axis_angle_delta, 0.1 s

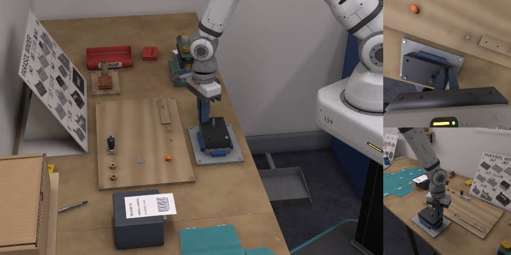R 368 -330 59, -1 1 -100, -9 -100 -1, 8. Base. Camera 1316 889 1020, -50 -67 -54, -80 60 0

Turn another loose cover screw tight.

position: -0.1 0.0 0.0; rotation: -0.02 -0.01 -1.00 22.0; gripper: 0.5
base: 0.0 0.0 0.0
